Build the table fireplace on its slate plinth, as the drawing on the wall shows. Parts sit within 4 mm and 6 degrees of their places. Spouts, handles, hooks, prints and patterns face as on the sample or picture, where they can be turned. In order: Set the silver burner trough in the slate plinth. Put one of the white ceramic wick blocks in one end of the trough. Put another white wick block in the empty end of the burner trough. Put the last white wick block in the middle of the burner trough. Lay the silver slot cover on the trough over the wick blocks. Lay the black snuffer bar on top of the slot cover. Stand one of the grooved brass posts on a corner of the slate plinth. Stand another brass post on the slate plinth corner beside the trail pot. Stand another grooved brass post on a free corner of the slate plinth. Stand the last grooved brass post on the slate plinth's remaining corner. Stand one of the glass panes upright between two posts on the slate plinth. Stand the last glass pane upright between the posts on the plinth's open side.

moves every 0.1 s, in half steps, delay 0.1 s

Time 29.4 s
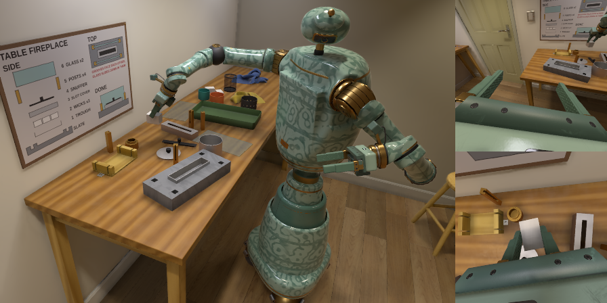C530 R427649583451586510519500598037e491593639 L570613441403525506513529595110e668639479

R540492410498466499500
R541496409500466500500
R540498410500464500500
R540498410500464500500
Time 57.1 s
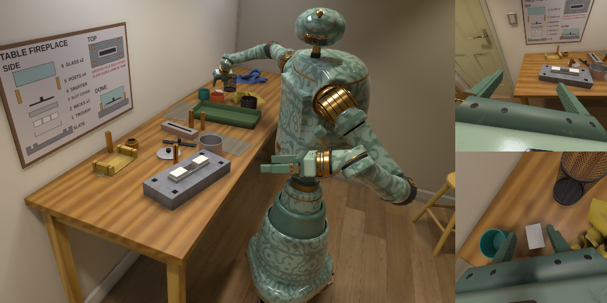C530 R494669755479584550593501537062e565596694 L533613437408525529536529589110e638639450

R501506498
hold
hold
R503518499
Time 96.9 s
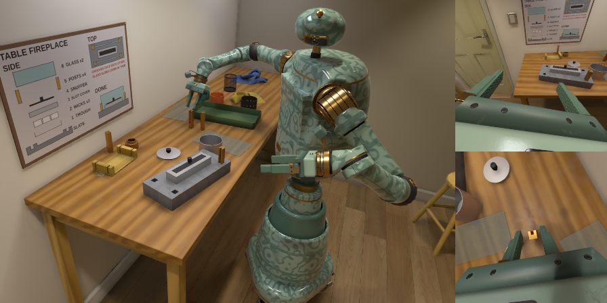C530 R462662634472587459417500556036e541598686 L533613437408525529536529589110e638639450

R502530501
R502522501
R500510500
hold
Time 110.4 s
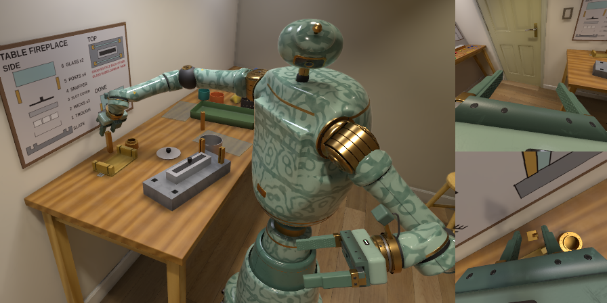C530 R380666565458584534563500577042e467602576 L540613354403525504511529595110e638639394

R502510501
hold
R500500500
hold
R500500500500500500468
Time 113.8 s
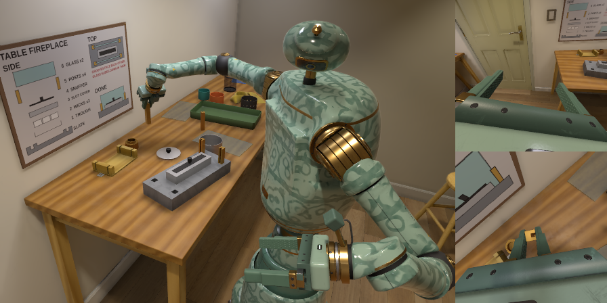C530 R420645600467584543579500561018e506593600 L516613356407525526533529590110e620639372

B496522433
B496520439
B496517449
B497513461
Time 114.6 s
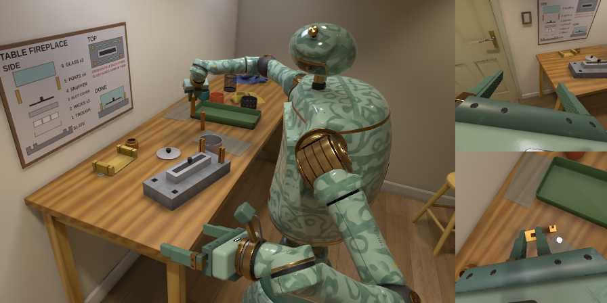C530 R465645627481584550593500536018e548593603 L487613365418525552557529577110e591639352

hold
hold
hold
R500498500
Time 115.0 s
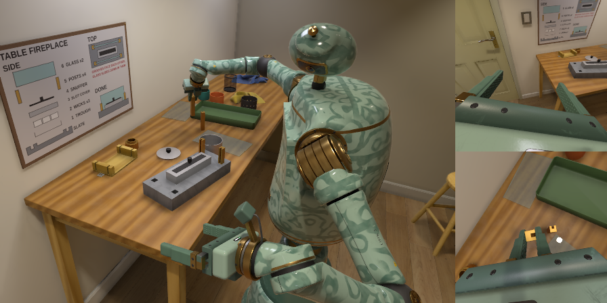C530 R465645627481584550593500536018e548593603 L487613366418525551557529577110e592639352

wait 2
R498496478500498500500
R494494455500494500500
R489494432500492500500
R486496413500490500500
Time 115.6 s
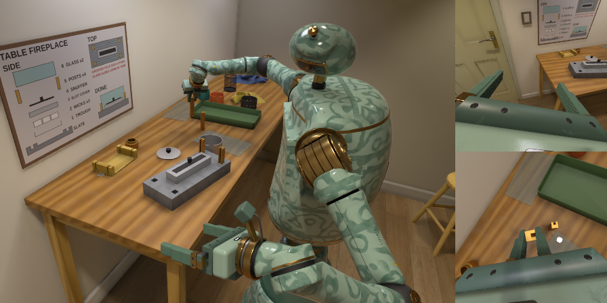C530 R464645622480584550593500538018e547593602 L487613366418525551557529577110e592639352

R482496399500488500500
R482496395500486500500
R483498393500486500500
R483498393500488500500
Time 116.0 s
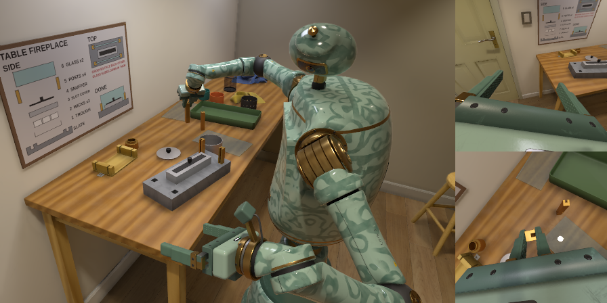C530 R460644598475584548588500547018e539592599 L487613365418525551557529577110e592639352

R483498393498488499500
R483498393498486499500e450486468
R483498393500486500500e448476463
R483498393500486500500e442478455
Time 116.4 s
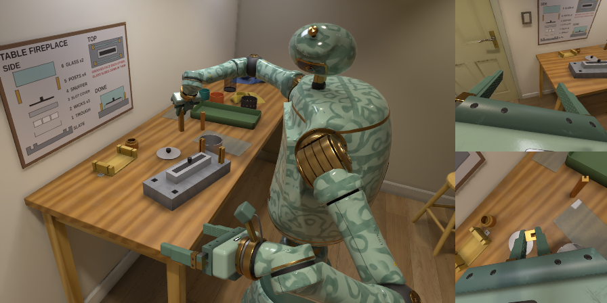C530 R456645578471584545584499555018e531591594 L487613366418525551557529577110e592639352

R483498393500488500500e443472448
R483498393499486502500e446474445
R483496393499486502500
R485498394498486499500e446484433
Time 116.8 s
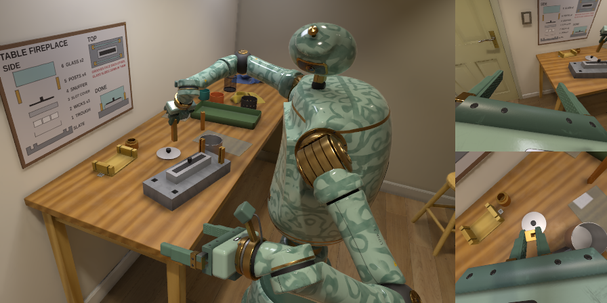C530 R451645551465584542577500564018e516585580 L487613365418525551557529577110e592639352

R483500393498488499500e448484427
R483498393500488500500
R483500393500486500500
R483502393499486502500
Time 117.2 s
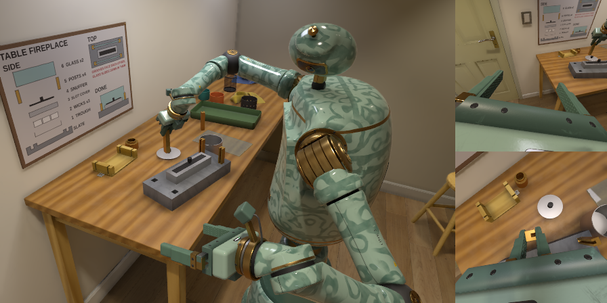C530 R448645530463584539571499570018e507582568 L487613365418525551557529577110e592639352

R484504396499486502500
R485508403500486500500
R489514417500488500500e480504433
R490516436499492502500e487500444
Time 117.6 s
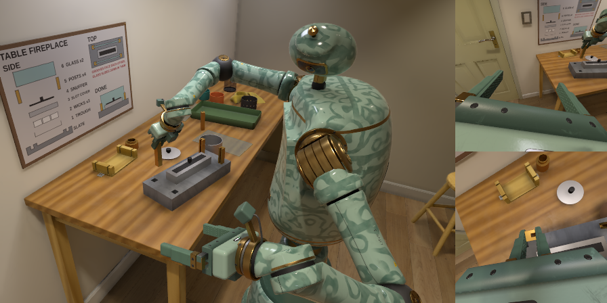C530 R444646507459584535564499577018e500584550 L487613365418525551557529577110e592639352

R494522464499496502500e493508467
R499526487
R500518500
hold
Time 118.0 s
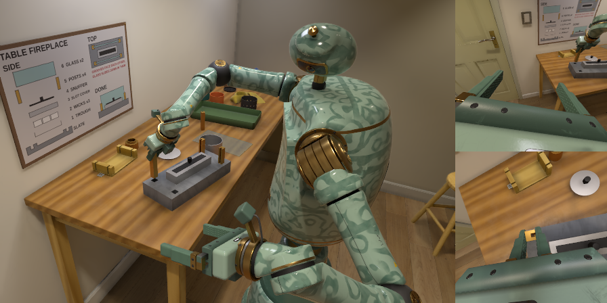C530 R442652497457584533561500580018e497586542 L487613365418525551557529577110e592639352

hold
hold
hold
R501502503498498499500
R501508503
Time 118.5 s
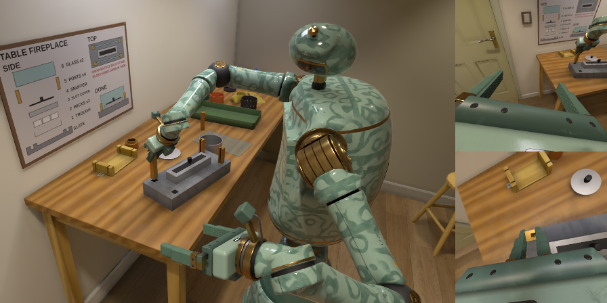C530 R442653498457584533560500580018e497587542 L487613365418525551557529577110e592639352

R502510501498500499500
R503508499
R503506499
R502508501
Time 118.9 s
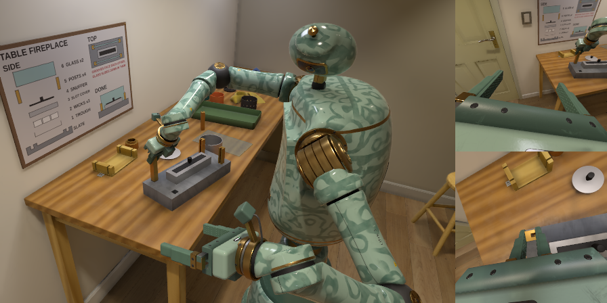C530 R442655498457585532560500580018e497589543 L487613365418525551557529577110e592639352

R502514501
R503518499
R503520499
R503522499e500506496
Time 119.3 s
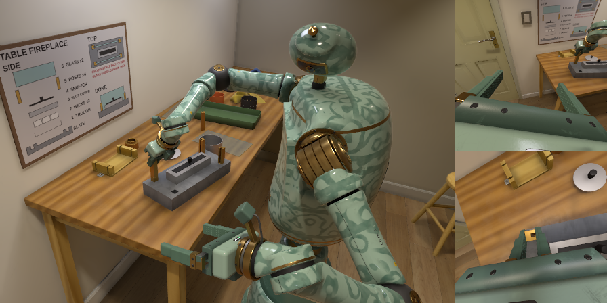C530 R442659498457584532560500580018e497591542 L487613365418525551557529577110e592639352

R502516501e500498496
R502508501e500494496
hold
hold
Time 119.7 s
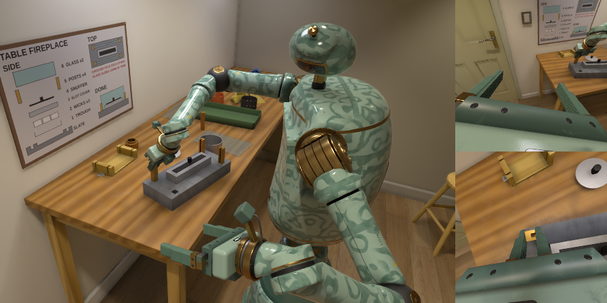C530 R442662498457585532560500580018e497591541 L487613365418525551557529577110e592639352

R502500501500500500524
hold
hold
hold
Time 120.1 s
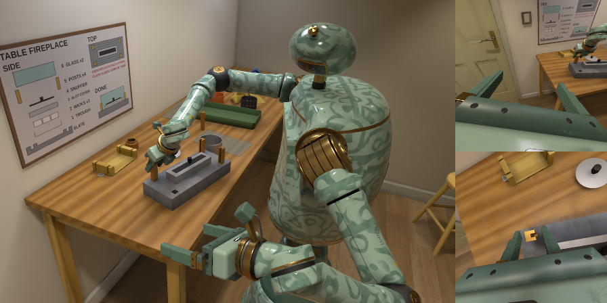C530 R442662498457585532560500580042e497591541 L487613365418525551557529577110e592639352

R500496500
R500484500
R502470501
R503454510500496500500
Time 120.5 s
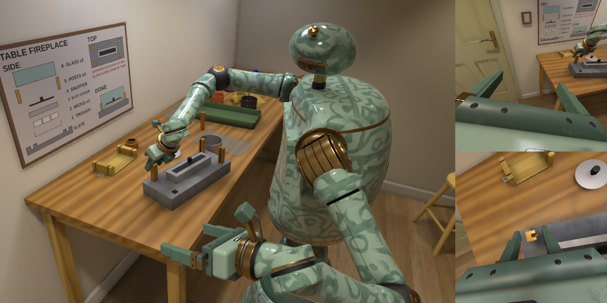C530 R442660498457585532560501580042e497590541 L487613365418525551557529577110e592639352

R506446524499492497500
R513456552499488497500
R519470580499484497500
R522482594497482497500
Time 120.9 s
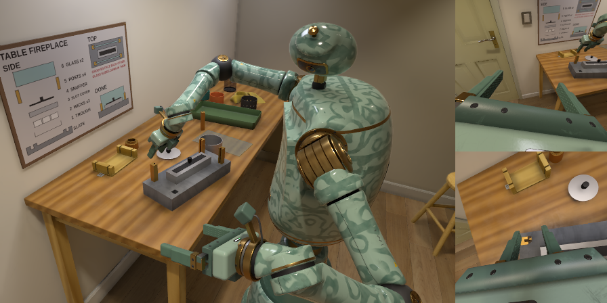C530 R445649509456585527553500585042e502582556 L487613365418525551557529577110e592639352

R523488596497482497500
R523494596500482496500
R523496596500482496500
R524498595500482496500
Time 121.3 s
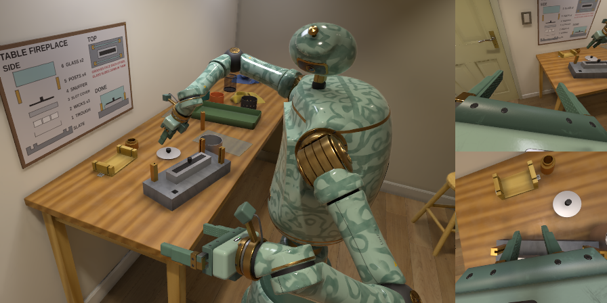C530 R449648528455587520541501591042e511581573 L487613365418525551557529577110e592639352

R524498595500482496500
R523498596499482497500
R523500596499480497500e579508562
R523500596500480496500e580506554
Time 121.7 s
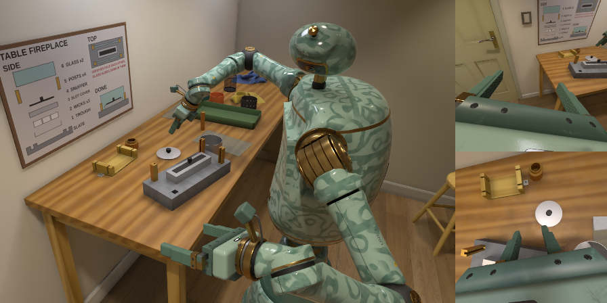C530 R455648549454588513528501596042e527583590 L487613365418525551557529577110e592639352

R523500596500482496500
R524500595500482496500
R526500595501482496500
R523500596501482498500
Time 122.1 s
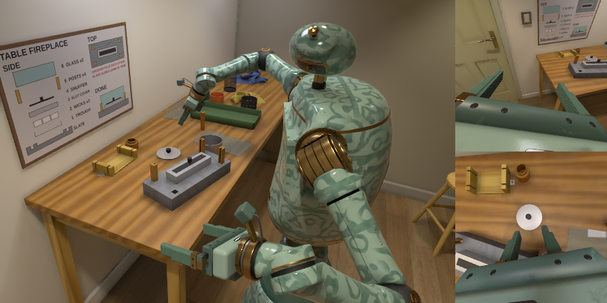C530 R460648570456590505513501599042e545586601 L487613365418525551557529577110e592639352

R523500596500482496500
R523500596501482496500
R524500595501480496500
R526502595501480496500
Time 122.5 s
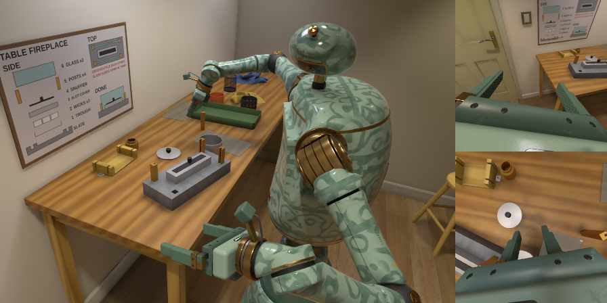C530 R466648594458591498497501600042e561590606 L487613365418525551557529577110e592639352

R525502597501480496500
R523504596501482496500
R524506595501482496500
R523510592501482496500
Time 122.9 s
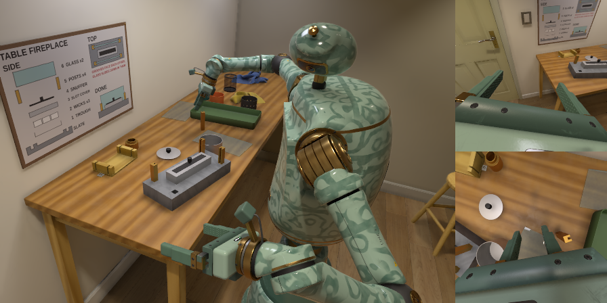C530 R471649613460592493485501599042e564591606 L487613365418525551557529577110e592639352

R521514585501482496500
R519520569503484497500e479498499
R514524552503488499500e480496497
R508526531
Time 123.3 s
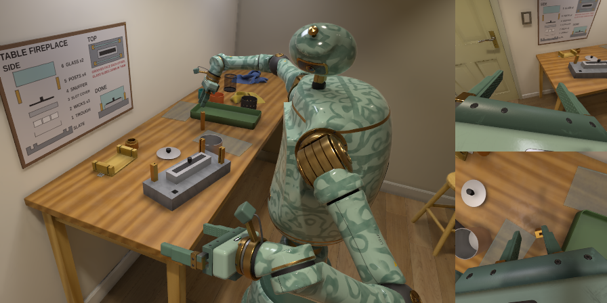C530 R476653630464592489472501596042e561592606 L487613366418525551557529577110e592639352

R503528510502498501500
R502518501
hold
hold
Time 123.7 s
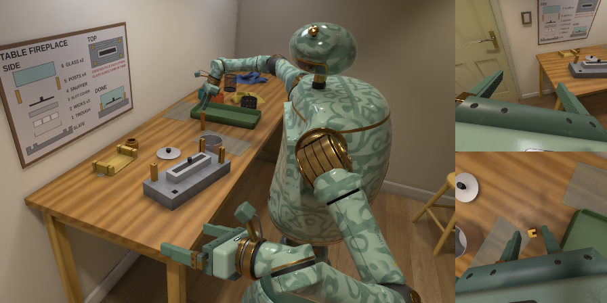C530 R476657633464592489470500596042e559592606 L487613365418525551557529577110e592639352

hold
R501514498
R501528498501500498500
R501538498
R500540500
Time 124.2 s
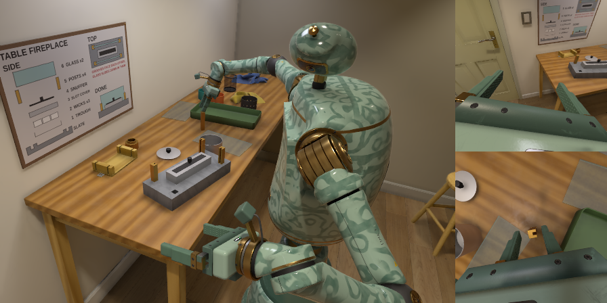C530 R477660632464593489471500596042e559593606 L487613365418525551557529577110e592639352

R502532501
R502522501
R502512501
hold
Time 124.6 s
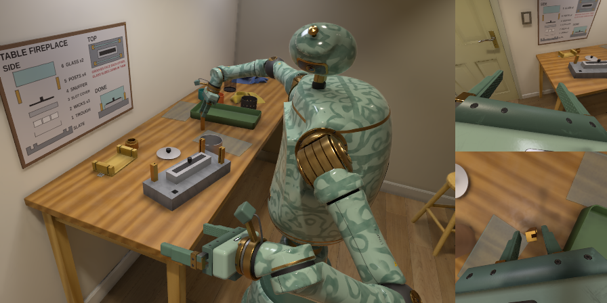C530 R477668632464593489471500596042e557595605 L487613366418525551557529577110e592639352

hold
hold
R501498498500500500467
hold
hold
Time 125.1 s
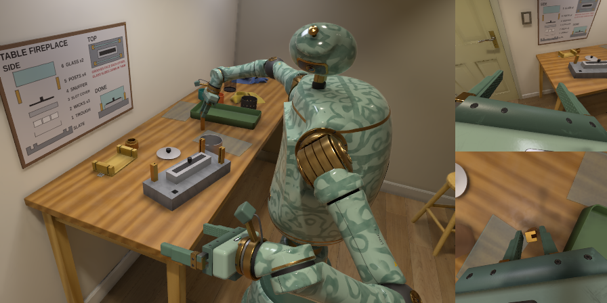C530 R477668632464593489470500596018e557595605 L487613365418525551557529577110e592639352

hold
R500490500
R500472500500502500500
R500446496500506500500
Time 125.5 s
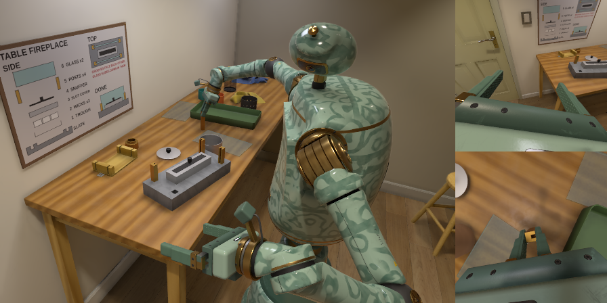C530 R477667632465593489471500596018e557595605 L487613366418525551557529577110e592639352

R500422487500510500500
R498410471499514502500
R494410453499516502500
R493420433500516500500
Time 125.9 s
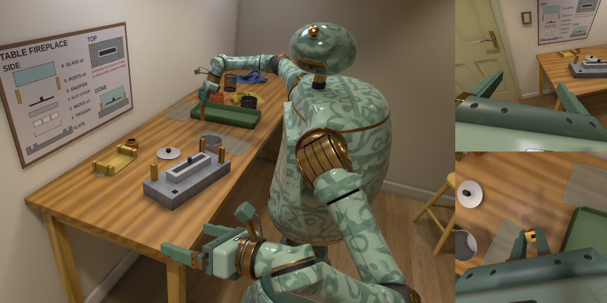C530 R476648626463593493481500598018e565591607 L487613366418525551557529577110e592639352

R492436418498516499500
R492450407498518499500
R491462400500518500500
R492472397500516500500
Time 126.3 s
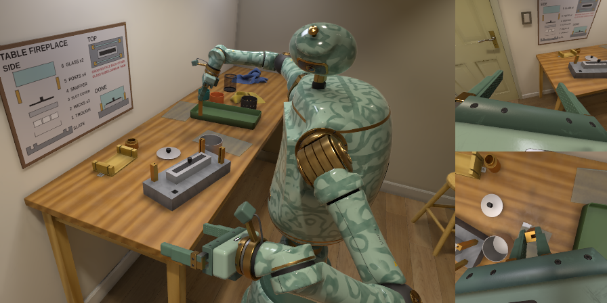C530 R474637607463593498494500600018e567590607 L487613366418525551557529577110e592639352

R493482395498516499500e482484497 Le500502500
R491488394497516501500e472478494
R491492394499516502500
R493496395500516500500
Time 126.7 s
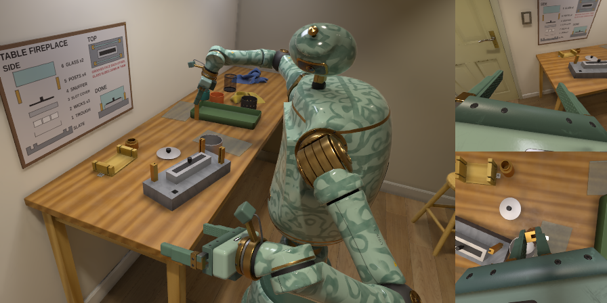C530 R472634584463593503507500600018e561586606 L487613366418525551557529577110e591639352

R493498395498516499500
R493500395498518499500
R493498395500518500500
R493498395500516500500e424464463
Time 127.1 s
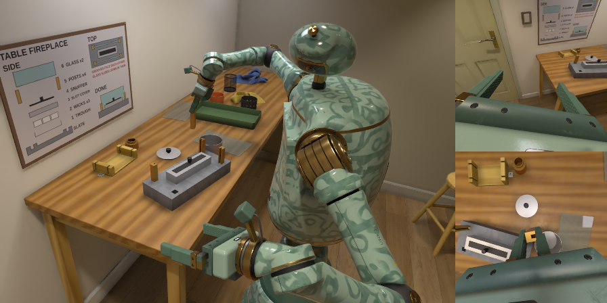C530 R470634560464593508520499598018e547581601 L487613366418525551557529577110e591639352

R492496397498516499500
R492496397498518499500
R493500395500518500500
R493498395499516502500
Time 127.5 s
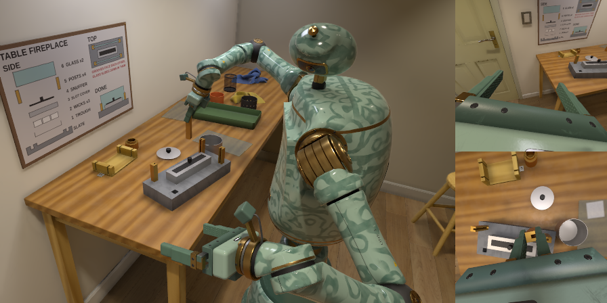C530 R468634540465593512531500595018e533575593 L487613366418525551557529577110e592639352

R492498397497516501500
R492498397498516499500
R493498395500516500500
R495498395500516500500
